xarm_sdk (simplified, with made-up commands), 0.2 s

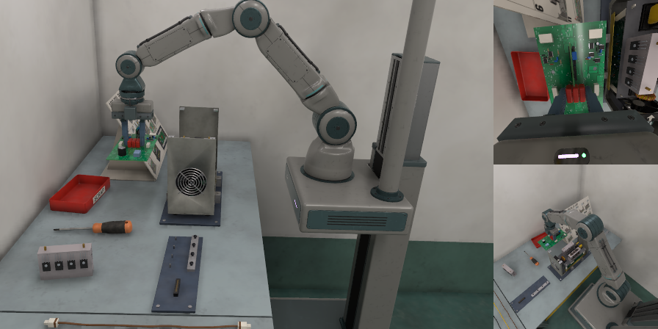R 643 -9 188, -1 0 -100, -100 0 1, 35. Base. Camera 388 1250 639, -6 -92 -38, -100 4 6
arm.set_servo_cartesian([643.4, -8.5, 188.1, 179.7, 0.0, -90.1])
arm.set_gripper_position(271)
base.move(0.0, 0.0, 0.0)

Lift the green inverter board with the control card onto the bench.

arm.set_servo_cartesian([649.4, -4.3, 165.3, 179.9, 0.0, -90.1])
arm.set_gripper_position(220)
